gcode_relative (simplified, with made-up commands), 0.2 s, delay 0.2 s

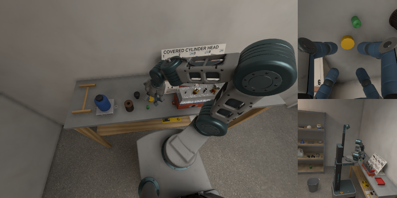R 394 59 116, 26 5 -96, 79 56 24, 56, tips 0 -37 158, 38 0 157, 0 38 158, -37 0 157. Base. Head -10 58. Camera 7 151 697, 52 -9 -85, -17 -99 0

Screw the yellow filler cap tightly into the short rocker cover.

G91 G1 X8.9 Y1.3 Z-35.1 A-0.5 B4.5 C-0.5 S56.1
